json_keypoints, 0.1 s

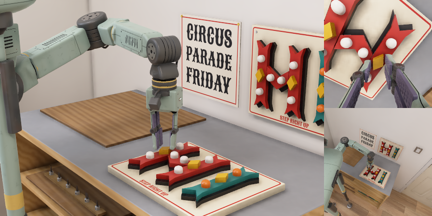R 377 -427 73, 1 0 -100, -10 100 0, 29. Base. Camera -750 -964 556, 86 42 -30, 43 -90 -1
{"arm": {"points": [376.5, -426.4, 192.8, 379.8, -451.1, 72.9, 375.1, -402.5, 72.7]}, "base": [0.0, 0.0, 0.000]}

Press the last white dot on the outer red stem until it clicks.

{"arm": {"points": [375.7, -425.9, 181.4, 378.4, -450.6, 61.5, 373.8, -401.9, 61.4]}, "base": [-0.1, 0.0, 0.000]}
